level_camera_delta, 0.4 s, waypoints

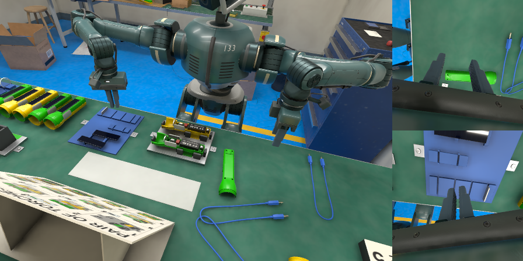R -272 479 651, 0 100 0, -99 0 -10, 7. L 273 437 468, 0 100 0, -27 0 -96, 44. Base. Camera 571, 4 67 74, 100 -6 0

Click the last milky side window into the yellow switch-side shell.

R429525535501542500501 L499500500500500500500
